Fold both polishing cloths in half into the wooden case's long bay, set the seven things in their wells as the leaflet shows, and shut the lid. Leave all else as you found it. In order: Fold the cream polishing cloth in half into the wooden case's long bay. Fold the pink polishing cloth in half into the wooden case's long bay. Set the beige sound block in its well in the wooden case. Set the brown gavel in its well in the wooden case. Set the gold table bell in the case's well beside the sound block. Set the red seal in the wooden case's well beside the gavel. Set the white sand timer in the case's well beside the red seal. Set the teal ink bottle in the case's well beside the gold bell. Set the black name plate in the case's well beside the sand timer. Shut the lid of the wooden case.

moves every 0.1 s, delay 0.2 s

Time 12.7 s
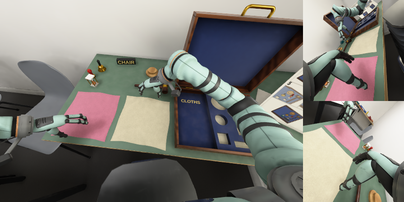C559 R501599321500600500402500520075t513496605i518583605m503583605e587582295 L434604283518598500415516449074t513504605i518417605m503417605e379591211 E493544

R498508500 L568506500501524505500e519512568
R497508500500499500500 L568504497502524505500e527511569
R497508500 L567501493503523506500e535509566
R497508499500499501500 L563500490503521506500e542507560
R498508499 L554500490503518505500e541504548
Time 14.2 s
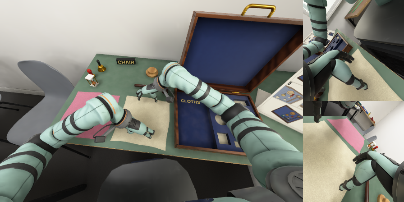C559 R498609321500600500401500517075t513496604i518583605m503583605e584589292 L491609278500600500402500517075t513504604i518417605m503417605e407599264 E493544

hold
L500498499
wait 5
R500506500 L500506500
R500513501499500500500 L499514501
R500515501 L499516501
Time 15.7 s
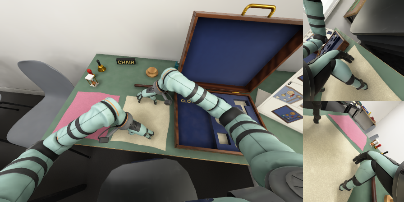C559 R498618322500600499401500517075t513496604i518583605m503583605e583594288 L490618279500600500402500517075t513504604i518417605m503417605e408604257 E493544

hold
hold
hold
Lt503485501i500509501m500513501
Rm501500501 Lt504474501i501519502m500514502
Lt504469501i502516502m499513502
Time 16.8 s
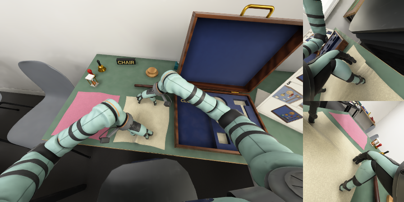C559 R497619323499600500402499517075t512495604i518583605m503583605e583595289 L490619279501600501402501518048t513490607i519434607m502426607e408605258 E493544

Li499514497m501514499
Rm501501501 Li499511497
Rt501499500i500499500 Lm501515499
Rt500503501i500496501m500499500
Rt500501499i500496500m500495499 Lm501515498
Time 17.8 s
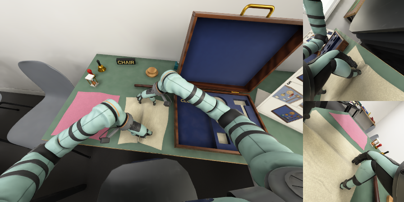C559 R497619323499600500401499517059t514504606i518570607m503579606e583594289 L491619279502600501402502518012t515470605i518457604m503433607e408605257 E493544

Rt503525497i499486498m500485499 Lm501514498
Ri499487498m500485499 Lm501514498
Rt502518497i499488497m500486499
Rm501487499
Rm501487498
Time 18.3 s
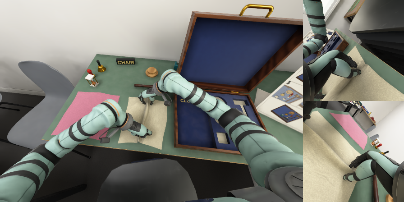C559 R497619323500600500401500517024t515519607i518548605m503563606e582594290 L491619280502600501402502518011t515469605i518457604m503435607e408606257 E493544

Rm501487497 Lm501514498
Rm500489497
hold
R497504500 L496504501
R497502500 L496503501
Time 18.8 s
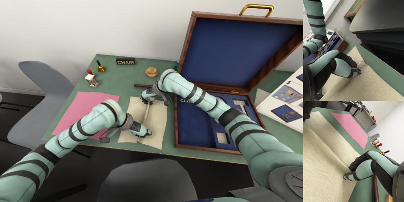C559 R497619323501600500401501517011t515520607i518542603m504544603e582594290 L491619280502600501402502518010t516469605i518457604m503435607e407606257 E493544

R497500499 L496501501
R497499499 L496500500m500515497
R498495499 L497496499m500514497
R499489498 L499490499m500512496
R500481498e498494504 L500482498
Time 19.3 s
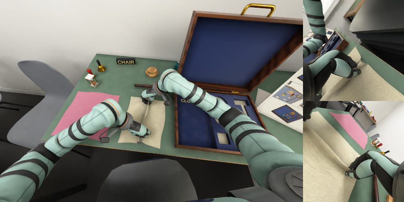C559 R498619322501600499401501517000t517530605i518543603m503542603e583593289 L490619279501600500402501517004t516469605i518456604m503448605e408604258 E493544

R501475499 L500476498
R500478499 L500478499
R500485499 L500484500e501492511
R500492499 L500491499
R500496500
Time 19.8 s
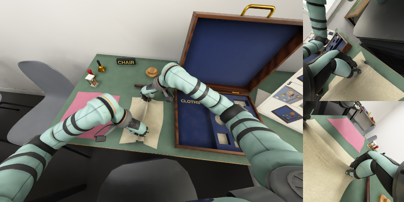C559 R497609322500600500401500517000t517531605i518544604m503542603e583589292 L490609279500600501402500517000t516469605i518456604m503457602e407598265 E493544

hold
hold
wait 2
R500500499
hold
R500500499
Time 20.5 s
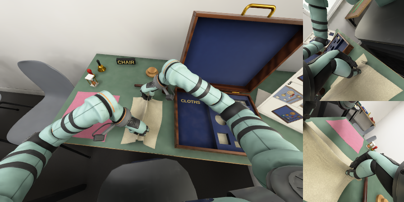C559 R498608322500600500401500517000t517531605i518544604m503542603e583588293 L490608279500600500402500517000t516469605i518456604m503457602e407598265 E493544

hold
hold
hold
R501486499 L501487500
R504473500501500500500 L504474500500499501500
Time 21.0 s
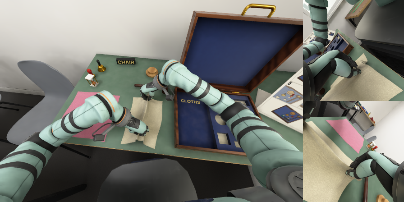C559 R498608322500600500401500517000t517531605i518544604m503542603e583588293 L490608279500600500402500517000t516469605i518456604m503457602e407598265 E493544

R509462502501499500500 L510463501e509474529
R515456503500498500500 L518457503500499500500
R525460506500498500500 L528460506500498499500
R533468508500497500500e521481499 L537468507500497500500
R539479508499497500500e524489492 L543479507500497500500
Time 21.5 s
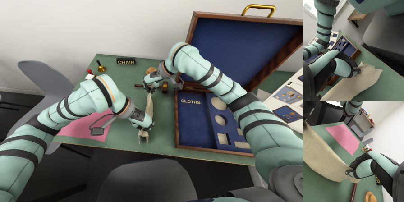C559 R505589324500600501401500515000t517531605i518544604m503542603e589575297 L498590281500600500401500515000t516468605i518456604m503457602e414583281 E493544

R542490506499497500500 L546489506500497499500
R541498504 L545498503e542500508
R539503501 L541503500500499499500e539506503
R536506498 L537507498e533504500
R534509497 L535510496e525497501
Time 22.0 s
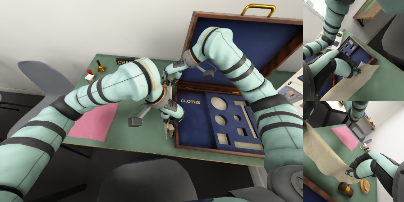C559 R526585327499600500401499511000t517531605i518544604m503542603e604571289 L522585283499600499401499511000t516468605i518456604m503457602e436577290 E493544

R533511497 L533512496501499498500e519493503
R531513497 L531514497501499497500e518499500
R529515497 L529516498500500496500
R527516497 L527517498500500496500
R525518498 L524519497500500496500
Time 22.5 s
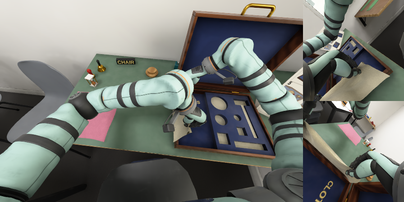C559 R544592326499600500401499511000t517531605i518544604m503542603e614574277 L540592282502600499401502510000t516468605i518456604m503457602e449576290 E493544

R523519498 L522520497500500495500
R521519498 L520521498500500495500
R519520498e502513486 L519520498500500495500e510514490
R518520498 L518520498500500495500e507506494
R518519498 L517520498500500496500e506502497
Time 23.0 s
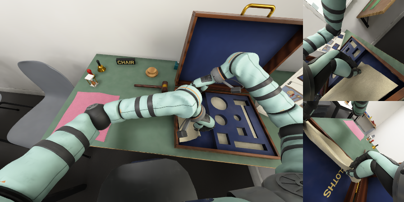C559 R557603325499600500401499511000t517531605i518544604m503542603e619579267 L553603282509600498401509510000t516468605i518456604m503457602e457584284 E493544

R517518497 L516519498500500496500e506501498
R515518497 L515518497500500496500e506500499
R512514498 L512513498500500497500e505499499
R509509498 L508509498500500497500e504499499
R504503499 L504504498
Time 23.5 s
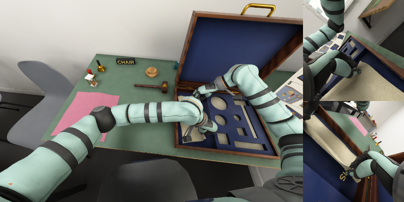C559 R566614324499600500401499511000t517531605i518544604m503542603e619583260 L562614281515599498402516510000t516468605i518456604m503457602e460584283 E493544

R501500499
hold
hold
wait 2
R498497499
hold
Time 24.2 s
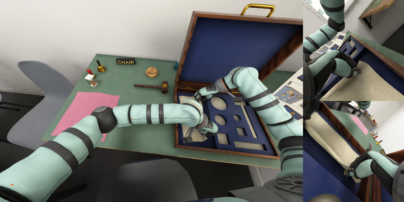C559 R568615324500600500401500511000t517531605i518544604m503542603e619584259 L563615281517598498402517510000t516468605i518456604m503457602e461584283 E493544

L498498499
hold
hold
hold
R500498499t495495499i500510502m500510503 L500498499t496506500i500490502m500489504
R500497499t494487499i500518502m500515503 Lt495514499i500482501m501480504e501493504
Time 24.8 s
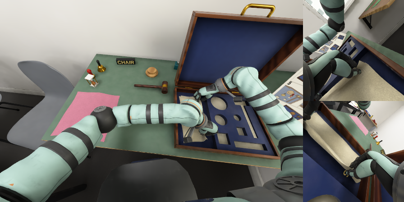C559 R567615324500600500401500511000t517531605i518544604m503542603e619584260 L563615281517598498402517511000t516468605i518456604m503457602e460584283 E493544

R500497499t495481499i499522501m500518502 L500498498t496520499i500478500m501480502
R500497499t499487500i500512500m500513500 L500498498t499513500i500488500m500489500e501491505
Rt501494500i500504500 L500498499t501505500i500496500e501490506
R501497499 L501496500e501489505
R503492498 L502492499i500501500e503485506
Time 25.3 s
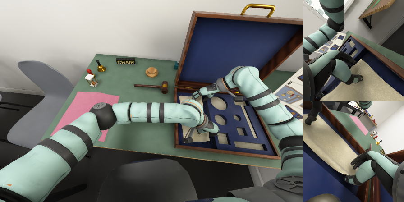C559 R568614324500600500401500511036t512515604i518564605m503562605e620583259 L563615281517598498402517510037t512486604i518435605m503436605e460580286 E493544

R503486498 L503486498e504479508
R501481498 L502481498e503475510
R499478499 L499478499e501478509
R497477500 L496477499
R495478500 L495478499
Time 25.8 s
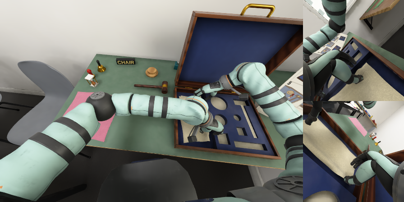C559 R569607324500600500401500511037t512515604i518564606m503563605e622579260 L564608281517598498402517510036t513485604i518436605m503436605e461569290 E493544

R496482499 L495483499
R497487499 L496488499
R498493499 L498493499
hold
hold
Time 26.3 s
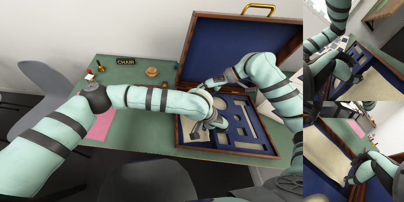C559 R567600324500600500401500511037t512515604i518564606m503563605e623574262 L563600281517598498402517510036t513485604i518436605m503436605e460564292 E493544

R488494497500497500500t500498500i500502500m500503500 L491497502500501501500t500503500i500497500m500497500
R474489495499495501500t500492500i500508500m500509500 L482495505499503501500t500509500i500492500m500491500
R458484495498493500500t500487500i500513500m500514500 L470493506498504502500t500514500i500487500m500487500
R446481496497490500500t500483500i500516500m500516500e477499538 L460492505498504502500t500516500i500484500m500484500
R438481500496488499500e466499548 L452491500498504502500t500512500
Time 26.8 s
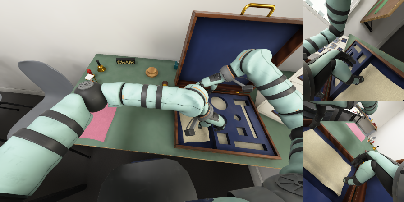C559 R557596323500600498400500504051t512508604i518572606m503572605e620573269 L555599283515599496402516514052t513493605i518428605m503428606e453563294 E493544

R434482504495488498500e456496553 L447492495498504502500
R433483507495488497500e447493552 L443493491498503502500
R432486510496488497500 L442494487498501502500
R432488512496488497500 L440495483
R433490513496489496500 L438497481499500502500
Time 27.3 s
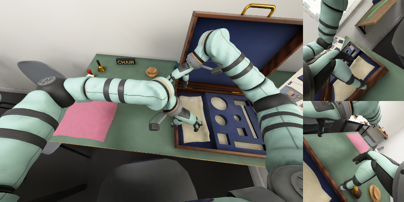C559 R522588326506599490402504481075t512495604i518583606m503583605e595569296 L527595280513599493403514518075t513505605i518417605m503417606e427561294 E493544

R432493514497491496500 L436498481499499502500
R432495514498493496500 L434499482499499502500
R433497513499495497500 L433501484500499502500e435495457
R435498511501498498500 L434502487500498502500
R442500507 L439503492500498502500e446492443
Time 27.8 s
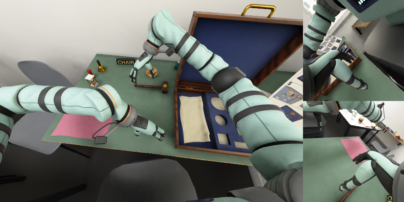C559 R487585334516597484407510465075t512495604i518583606m503583605e556559309 L493595271511599493402512516075t513505605i518417605m503417606e393558278 E493544

R449501504502503501500 L444503496501499502500e459516438
R451504501503506502500 L444505501501499503500e467520436
R449506498504509503500 L438508506501499504500e471494437
R448509494505512504500 L436510512502499504500
R449512490507515506500 L436511517502499504500
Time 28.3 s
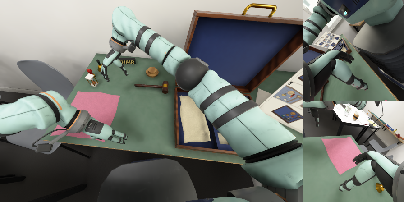C559 R457586336515598486404510472075t512495604i518583606m503583605e526550303 L460598271508600495401509513075t513505605i518417605m503417606e370558244 E493544

R453518488508517507500 L438513521502499505500
R457525486509519507500 L441515524503499505500
R464531486508518506500e494514494 L451514522503499504500
R475534489506513505500e495509495 L466513517502500504500
R487530492504508503500e496507495 L480510510501500503500
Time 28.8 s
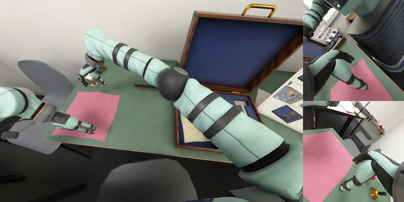C559 R431598331503600497400503504075t512495604i518583606m503583605e517555298 L428606283503600499401503512075t513505605i518417605m503417606e366548228 E493544

R496522496502504502500e497507496 L491506505
R501511498
hold
hold
R502499499
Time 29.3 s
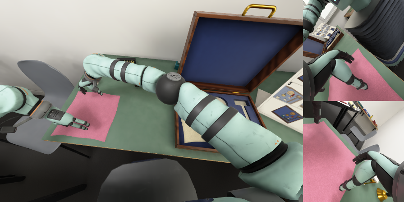C559 R427609329500600500401500511075t512495604i518583606m503583605e516558297 L422609286500600500401500512075t513505605i518417605m503417606e366549229 E493544

hold
hold
L501499499
R504497498 L502499499
hold
R503498499 L502498499
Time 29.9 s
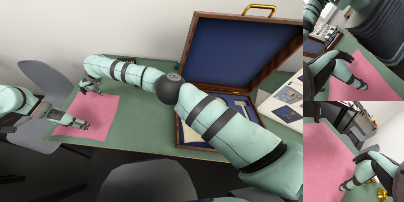C559 R427609329500600500401500511075t512495604i518583606m503583605e517558297 L422609286500600500401500512075t513505605i518417605m503417606e366550229 E493544

hold
hold
hold
R502498498
hold
hold
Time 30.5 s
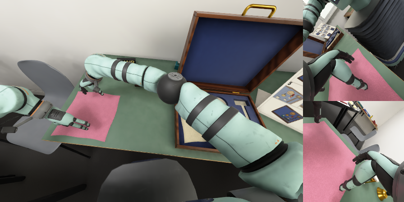C559 R428609329500600500401500511075t512495604i518583606m503583605e517558298 L423609286500600500401500512075t513505605i518417605m503417606e366550229 E493544

R501506499500501500500 L501506500
R501514499e493503494 L500514500
R501516498e493501495 L500516500
R501513499e493502495 L501514499
R502511499e494504494 L501511499
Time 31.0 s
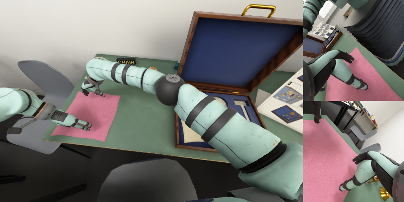C559 R428614329500600500401500512075t512495604i518583606m503583605e516559296 L423615286500600500401500512075t513505605i518417605m503417606e367554230 E493544

R502509498e494505494 L501509499
R502507498e494504495 L500507499
R502505498e495503496 L501506499
R502502499
Lt500499500
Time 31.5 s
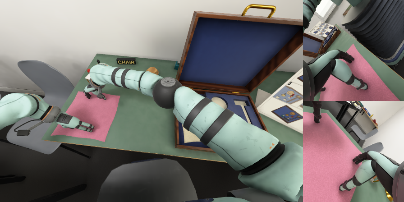C559 R427619330500600500401500512075t512495604i518583606m503583605e514560295 L422619287501600500401501512075t513505604i518417605m503417605e367557230 E493544

hold
Ri500501499m500500501
Lt501492500i500506500m500506500
Rt501501500 Lt503480501i500515502m500515501
Rm500501501 Lt504468501i501517502m499512503
Lt502473501i502516501m499512502
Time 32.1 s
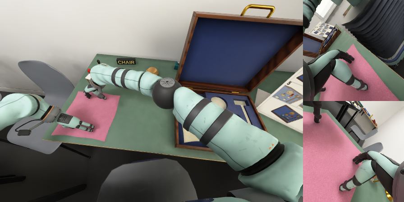C559 R427619330499600500401499512076t512495604i518583605m503583605e513560295 L422619287501600501401501512073t513504604i518420605m503418604e366558231 E493544

Ri500500501 Lt502475500i501517500m499514501
Rm500500501 Lt503474498i500516499m500515500
Li499515499m500515500
Ri500499500 Li499514498m500515500
Li499513497m500515499
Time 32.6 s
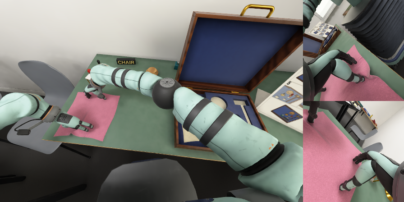C559 R427619330499600501401499512076t513495604i518584606m504583605e513560295 L422619287500600501401500512040t514485607i519441607m502424607e366557231 E493544

L500506499i499511497m500515499
Lt503486497m500515499
Rt500500501 Lm501515499
Lm501515499
Rt501504500i500496500m500495500 Lm501515499
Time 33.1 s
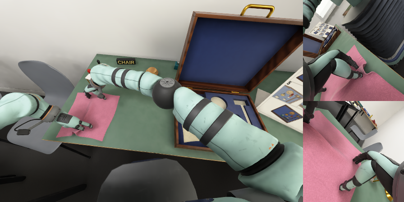C559 R427619330499600501401499512075t513495604i518583605m504583605e513560295 L422619287501600501401500512021t514476606i518458603m502427607e366557231 E493544

Rt503514500i500488501m500483500 Lm500515499
Rt504527501i501481501m499486501
Rt503530500i502484501m499486502
Rt503527499i501486500m499487501
Rt503526497i500486499m500486500 Lm501515499
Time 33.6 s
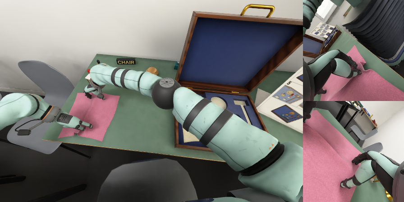C559 R427619330500600501401499512054t514507606i518570607m503576606e513560295 L423619287502600501401502512014t515470605i518457603m502429607e366558231 E493544

Ri499487498m500485499 Lm501515498
Ri499487498m500485499 Lm501516498
Ri499488498m500486499 Lm501517496
Ri499491498m501486499 Lm501517497
Rm501486499 Lm501515498
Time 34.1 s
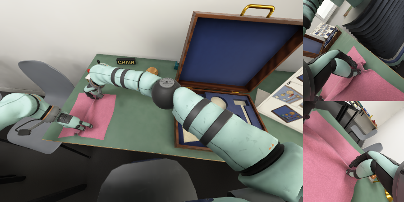C559 R426619330499600501401499512013t518534604i518549605m502570607e513560295 L423619287502600501401502512013t516469605i518457603m502430607e366558231 E493544

Rm501485499 Lt501495499m501513499
R504504499 Lt501493498m501512498
Rm500485498 Lt501496499
R504503499m500484498 L498503499m500513498
R504501499 L498501499t501497499m500513497
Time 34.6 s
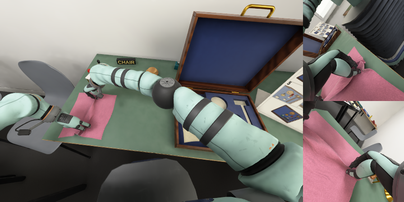C559 R426619330498600501401498512012t517533604i518546605m503569608e513560295 L423619287501600501401501512006t516467605i518455604m503442606e366558231 E493544

R504500499m501485497 L499500499m500512497
R504498499m501485497 L499498499
R503494499m501486496 L500494499
R502489499m501489497 L501490498m501507497
R502481498 L501482498
